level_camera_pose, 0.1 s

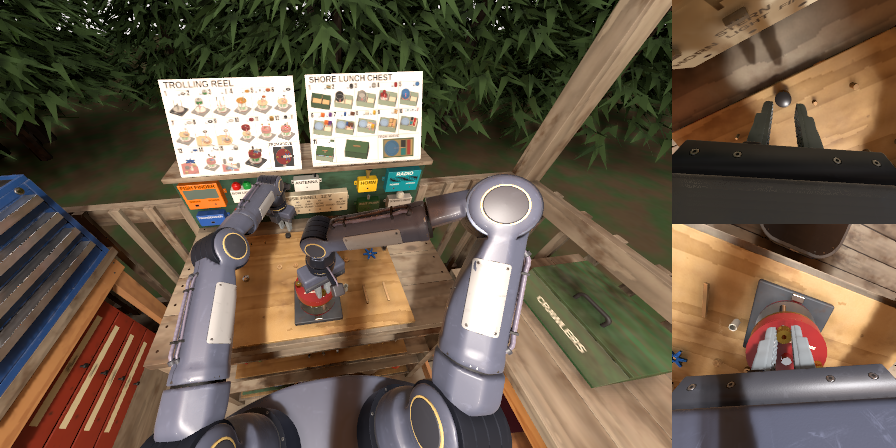R -36 568 314, -1 100 0, -85 0 -53, 16. L -204 648 642, 6 99 13, 93 -1 -38, 25. Base. Camera 723, 0 70 71, 100 0 0
R491642329499600500415500447016 L449662410506599513593499462025 B500500500

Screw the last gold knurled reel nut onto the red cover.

R491642329500600500415500447000
